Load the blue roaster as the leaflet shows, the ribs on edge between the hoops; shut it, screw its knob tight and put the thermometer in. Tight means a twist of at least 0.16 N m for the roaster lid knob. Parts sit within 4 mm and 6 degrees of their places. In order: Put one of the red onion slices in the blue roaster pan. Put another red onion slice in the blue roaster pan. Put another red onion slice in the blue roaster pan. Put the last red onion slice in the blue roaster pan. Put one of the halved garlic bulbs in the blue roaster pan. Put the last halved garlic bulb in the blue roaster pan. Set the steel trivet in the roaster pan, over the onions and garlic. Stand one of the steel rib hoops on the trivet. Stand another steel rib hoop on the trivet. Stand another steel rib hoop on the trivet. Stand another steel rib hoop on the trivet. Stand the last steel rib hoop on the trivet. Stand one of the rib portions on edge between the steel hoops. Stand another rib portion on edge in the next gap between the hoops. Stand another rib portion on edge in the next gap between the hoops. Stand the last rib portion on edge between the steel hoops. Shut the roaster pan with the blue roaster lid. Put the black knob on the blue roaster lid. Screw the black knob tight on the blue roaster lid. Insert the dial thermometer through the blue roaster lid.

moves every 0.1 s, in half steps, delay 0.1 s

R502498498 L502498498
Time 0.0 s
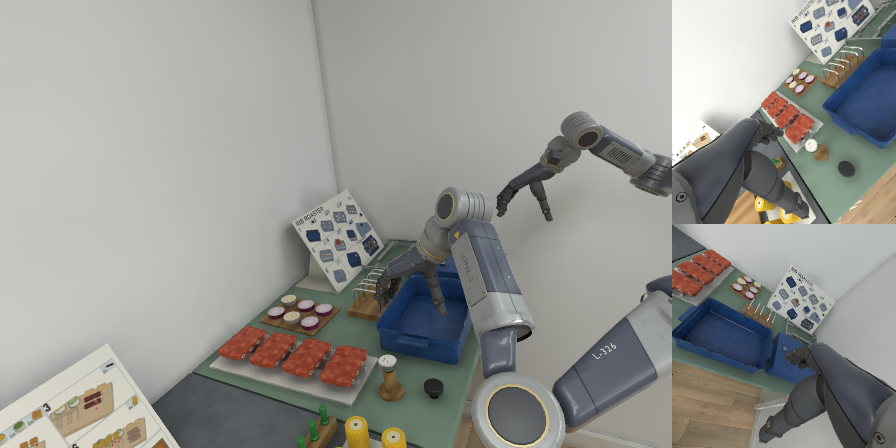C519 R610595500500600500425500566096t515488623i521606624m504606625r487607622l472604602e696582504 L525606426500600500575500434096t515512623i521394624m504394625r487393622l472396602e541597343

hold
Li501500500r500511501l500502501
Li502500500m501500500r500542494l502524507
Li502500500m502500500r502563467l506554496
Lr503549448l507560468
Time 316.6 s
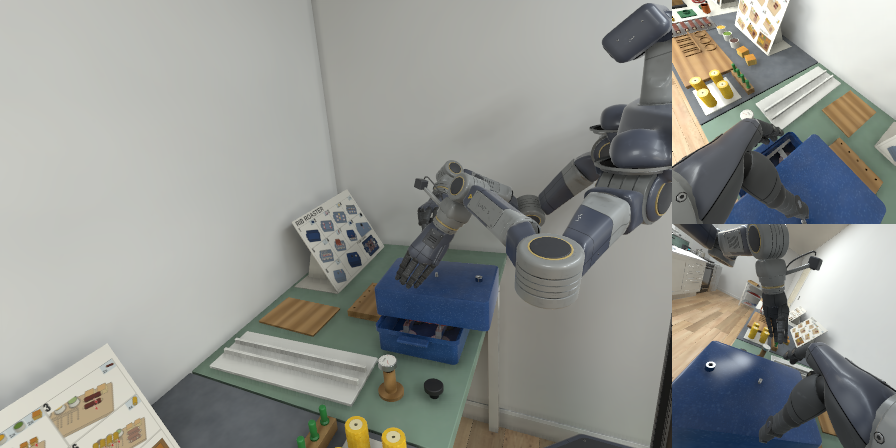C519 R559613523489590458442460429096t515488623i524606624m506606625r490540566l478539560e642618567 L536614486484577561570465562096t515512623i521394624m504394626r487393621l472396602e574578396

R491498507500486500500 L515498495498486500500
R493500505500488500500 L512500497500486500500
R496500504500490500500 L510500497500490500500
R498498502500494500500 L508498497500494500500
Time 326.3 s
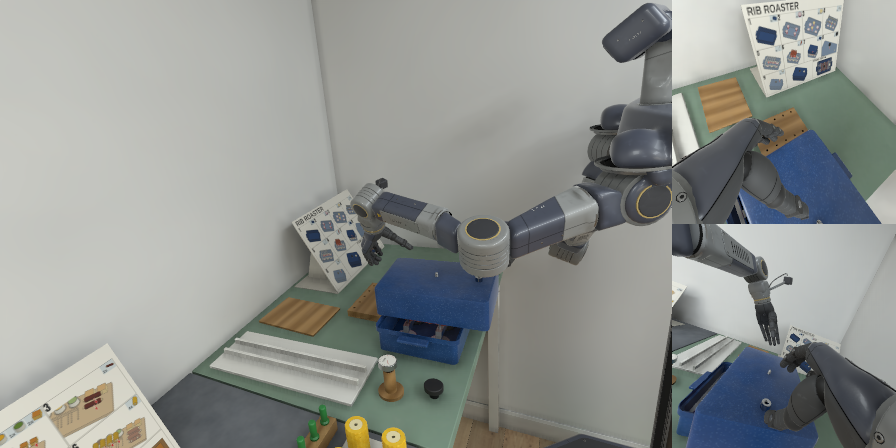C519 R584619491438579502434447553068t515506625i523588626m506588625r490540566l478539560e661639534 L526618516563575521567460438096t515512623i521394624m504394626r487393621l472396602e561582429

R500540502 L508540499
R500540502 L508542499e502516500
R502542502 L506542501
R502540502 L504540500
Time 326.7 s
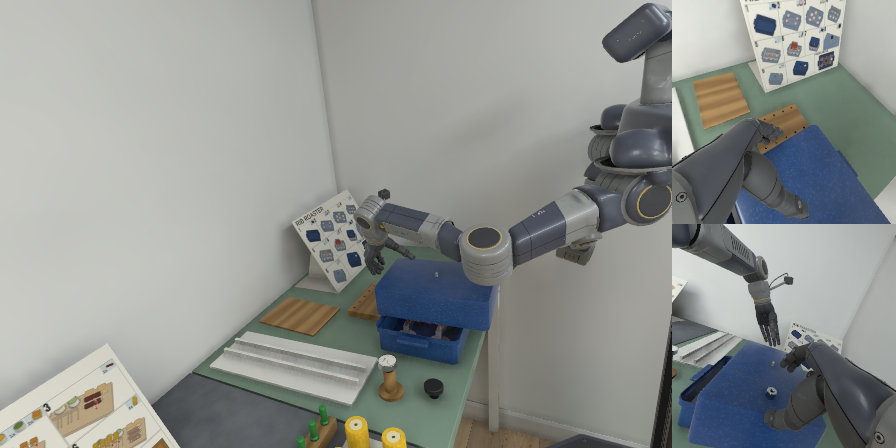C519 R583628491439579502434447553068t515506625i523588626m506588625r490540566l478539560e669641535 L527627516563575521567460438096t515512623i521394624m504394626r487393621l472396602e562587428

R500532504 L506532499
R496522504 L510520497
R491510505 L513510495
R491502507 L517502494
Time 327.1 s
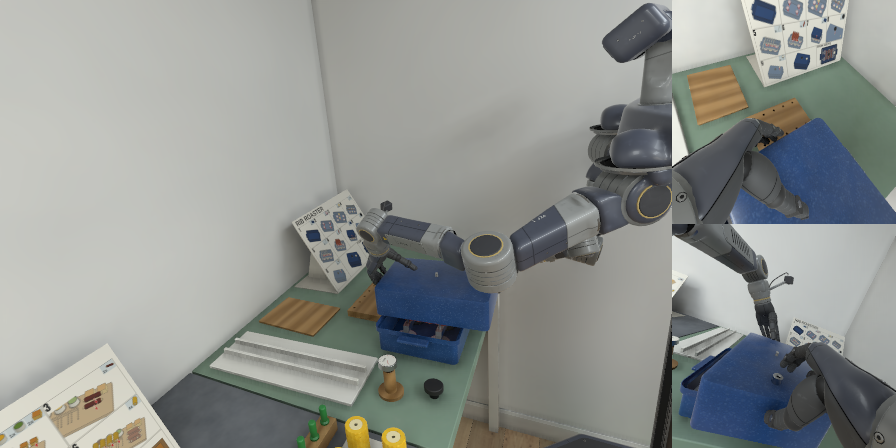C519 R582634492439579502434447553068t515505625i523588626m506588625r490540566l478539560e672642535 L528633515563575521567460438096t515512623i521394624m504394626r487393621l472396602e564590427

R489498509 L519498494
R487498511t500503500 L519498492498502500500
R485498510 L521500492i500504501m500504500r500502501
R485500510t500509500 L523500492i499506503m500507501l499499500
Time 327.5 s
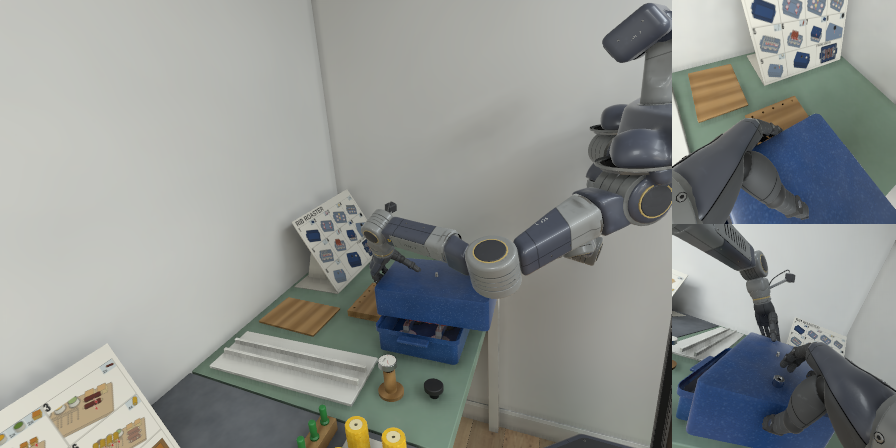C519 R580634493439579501433448553075t515498624i523588626m506588625r490540566l478539560e671642536 L530633514562576521568461438096t515513622i521388622m504388624r487390620l472396602e564591424

R487500511t500512501 Li499509504m500509502r500505502
R489500509502504504500t500515501 Li499511504m501511502r500507502
Rt500517500 Li500513505m501513503r500508502
R491502509t501520500 Li500514505m501514503r500509503l500502501
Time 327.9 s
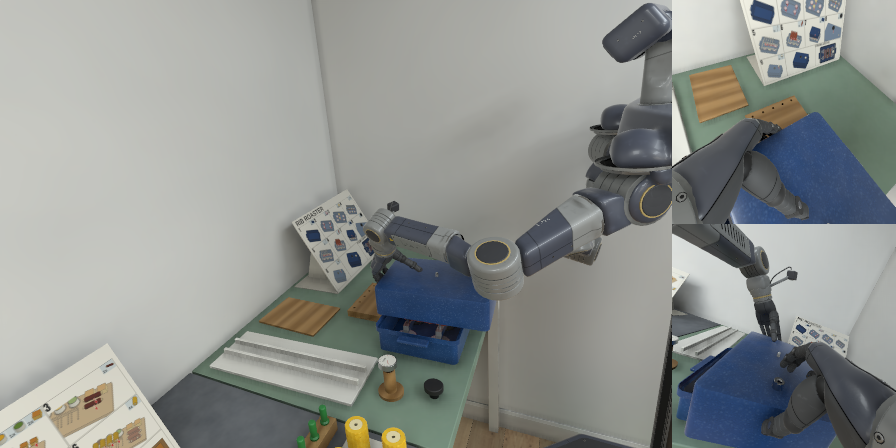C519 R579634493440580501432449553078t514495623i523588626m506588625r490540566l478539560e671642536 L530633514561576521568462438096t515513622i521388622m504387623r487389620l472395602e565591424

Rt501522500 Li500515505m500515502r500509503
Rt501523500 Li499515505m500515502r500509503
Rt501524499 Li499515505m500516502r500509502
Rt501525499 Li499516505m500516502r500509502
Rt501527499 Li499517505m500517502r500510502
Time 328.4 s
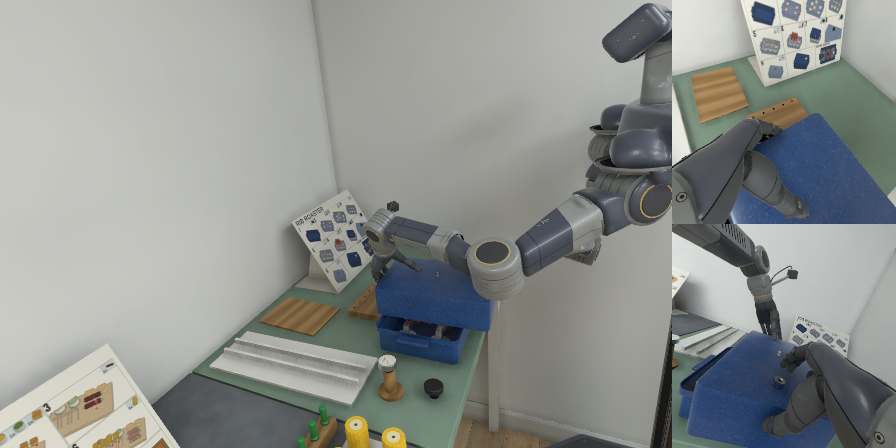C519 R580635493441581500431449552075t514498624i523588626m506588625r490540566l478539560e671642536 L530633514561576522569463438096t515512623i521391623m504390624r487392621l472397603e565591424

Rt502527498 Ll499498499
Rt502528498 Li500517505m501517502
R486490515t502529498 L523498494i500518505m501518503r501509503
R486480515t501529497 L523488496
R486472515t502531497 L523480496i500519506m501519503r501510503
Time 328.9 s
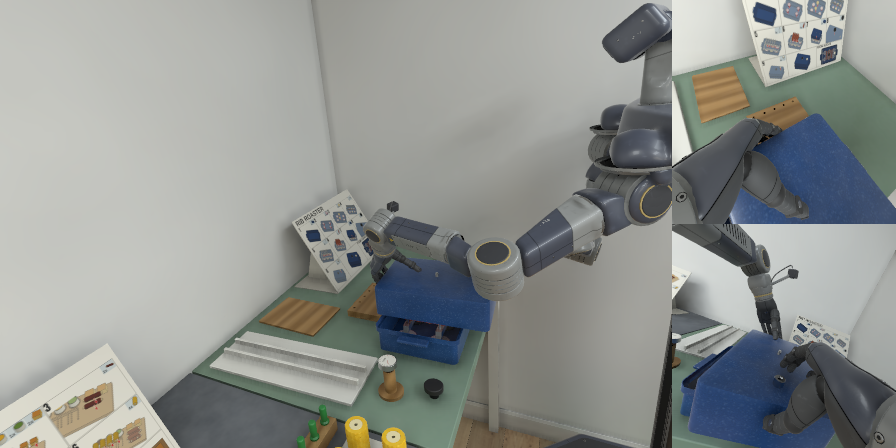C519 R580634492441581500431450552074t515499624i523588626m506588625r490540566l478539560e670642536 L530632513561576522569463438096t515512623i521391623m504390624r487392621l472395602e565591423

R488468515 L526478499i500520505m501520502e496484500
R488472517t502532497e477494506 L526484499m501520502
Rt502534496 Li499519505m501519502r500509502
Rt502535496
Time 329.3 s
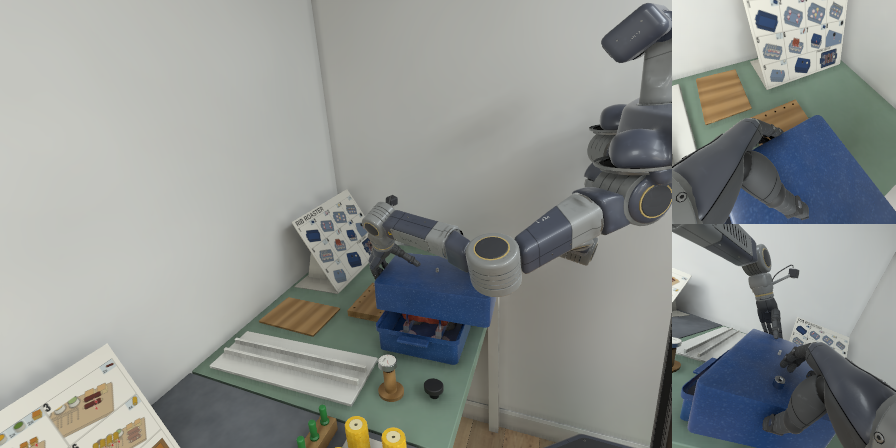C519 R580631492441581500431449552075t515498624i523588626m506588625r490540566l478539560e667641536 L529628513560577522570463439096t515513623i521395624m504394626r488395622l472395602e564588423

Rt502536496 Lr500507501
hold
Rt502537496 Lr501506501
hold
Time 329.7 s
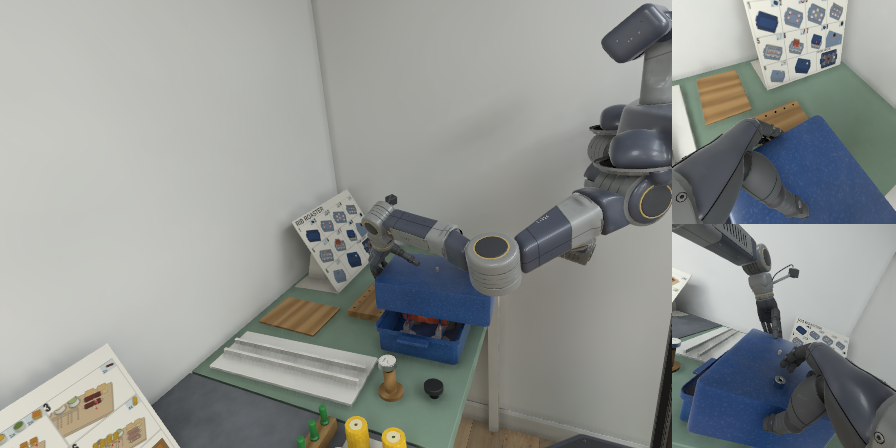C519 R580631492441581500431450552074t514499624i523588626m506588625r490540566l478539560e667641536 L529628513560577523570463439096t515512623i521395624m504394626r488395622l472395602e564588423

Rt503538495 Lm500517501r501505501
Rt503539495 Lr500505501
hold
Rt503539495 Lr500505501
Lr501504501
hold
L528502497m501518501
R484478518 L526494497
R482466518501506506500 L524482498497506492500r501504501
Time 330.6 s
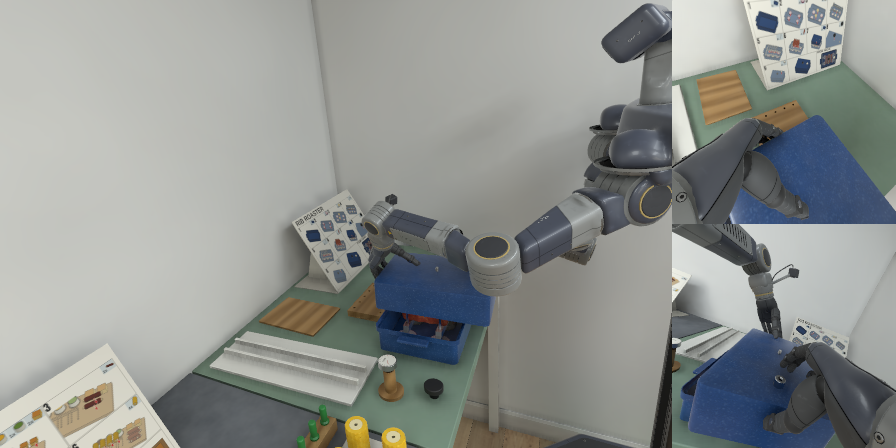C519 R580630492441581500431450552073t514500624i523588626m506588625r490540566l478539560e667641536 L529627513560577523570463439096t515512623i521394624m504393625r488394622l472395602e564588423

R478450518 L522468498
R478440520t502538495 L520458498497506492500r500503501
R478436520502506504500 L518454498495506491500
R478436520 L518454498495506491500m501519501
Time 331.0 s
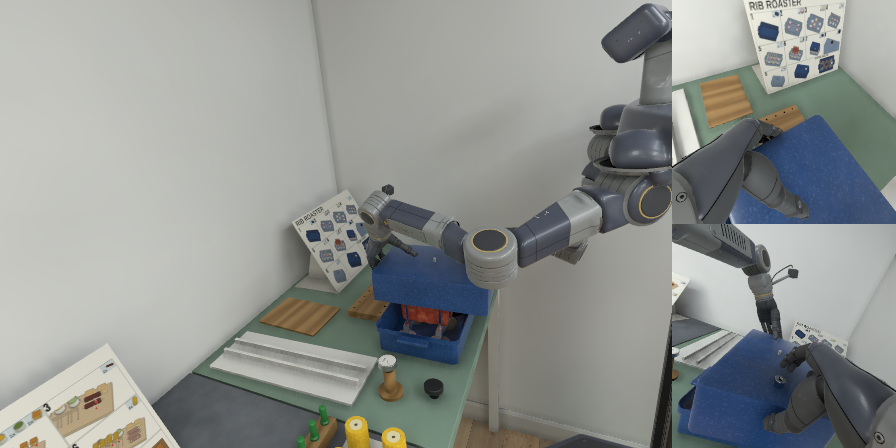C519 R578620492442582500430451552073t514500624i523588626m506588625r490540566l478539560e657638535 L527618514561576523569462439096t515512623i521393624m504393625r487393622l472395602e562583425

R480450520501502506500 L521466496497502492500i500519505
R483468524501498506500t503538496 L523480492497498492500e498488496
R487480529503496506500 L523492490497496494500e501492488
R489486531503494508500 L523498488497494494500r501504501
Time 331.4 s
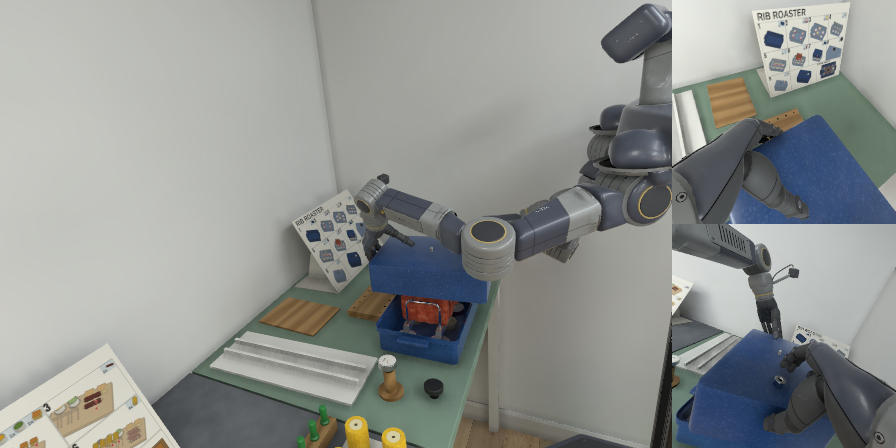C519 R578614494443582497427452549074t514499624i523588626m506588625r490540566l478539560e654636535 L526613513561575526572461443096t515512623i521393624m504393625r487393622l472395602e562580424

R489490531501490508500 L524500484497492494500
R489492531501488508500 L526502485497490494500m501520501
R489492533501488508500t504538496 L526502485497490494500i500520505
R489490533501488508500t504539496 L526502485499490494500
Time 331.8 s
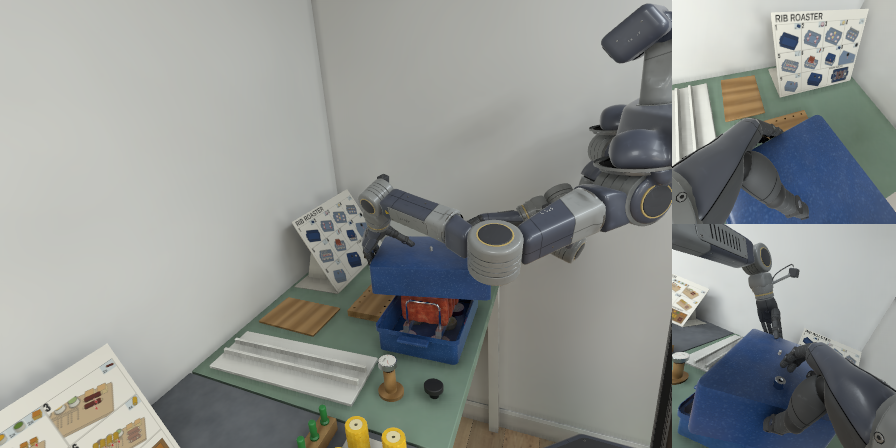C519 R578614497444582490422452540075t514498624i523588626m506588625r490540566l478539560e662639538 L525613510557575533578461452096t515513623i522394624m504393625r488393622l472395602e563581418

R487490533501488508500 L526502487499488492500
R487490533501488508500 L527502489497488492500m500521500
R487490533501488508500 L527502489497490494500i499520504r500504501
R487490531501488508500 L529502489499490494500
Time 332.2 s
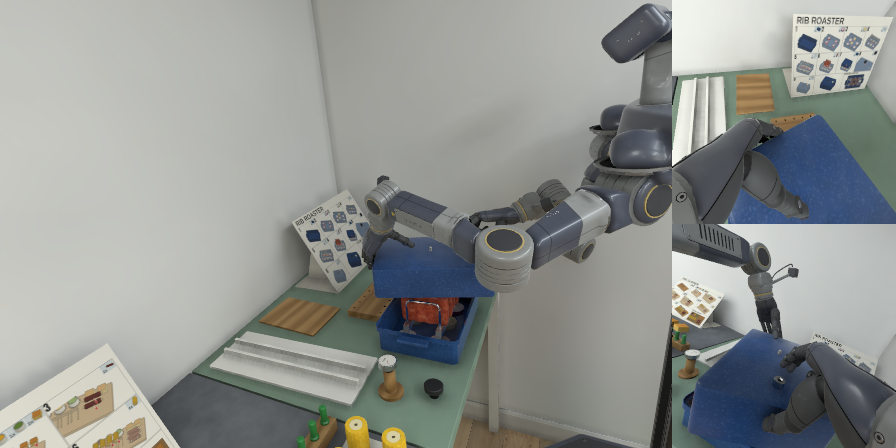C519 R578614501446582483417452530075t514498624i523588626m506588625r490540566l478539560e669641540 L524613506552575540584461463096t515513623i522393624m504393625r488393622l472395602e565582413

R485492529501488508500 L531502491499490492500e508500481
R485492529501486508500t503539495 L529500491499488492500i499522505r500504502e506496484
R485492529501486508500 L529500491499488492500e508500483
R485492527501486508500 L531502493501490492500m501523502e508502485
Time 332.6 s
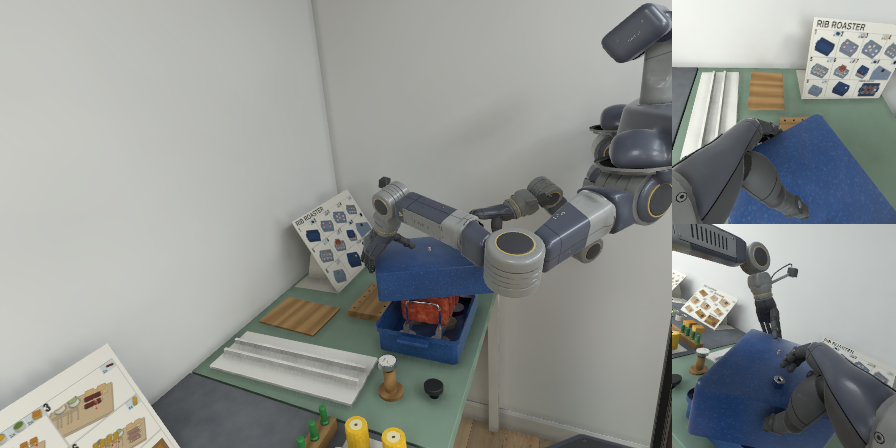C519 R578614505448582476414452519074t514499624i523588626m506588625r490540566l478539560e674642541 L523613503547575547588461475096t515513622i521392623m504391624r488392622l472395602e567581408

R485492525501486508500t503539495 L533500495501490492500m501524502r500506501
R483492524499486508500 L533500495501490492500i499524506
R484492522499486508500 L535502496499490492500m501525502
R484492522499486508500 L534502498499488492500i499525506
